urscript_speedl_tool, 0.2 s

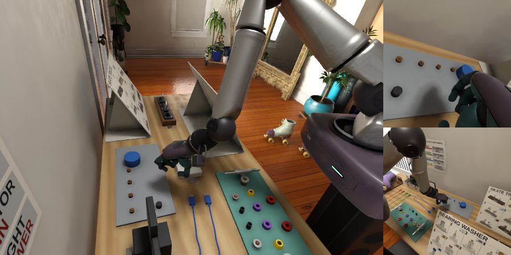R -21 489 459, -3 100 3, -96 -4 29, 19, tips 17 23 107, 17 71 108, 6 43 74, -10 40 66, -21 39 60. Base. Camera 562, 4 56 83, 100 -8 0

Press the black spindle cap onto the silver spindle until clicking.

speedl(in_tool([0.194, 0.031, 0.095, -0.03, 0.02, -0.01]), a=5)
rq_move(204)
set_thumb([0.000, 0.000, 0.000])
set_index([0.000, 0.000, 0.000])
set_middle([0.000, 0.000, 0.000])
set_ring([0.000, 0.000, 0.000])
set_little([0.000, 0.000, 0.000])
set_base([0.000, 0.000, 0.00])
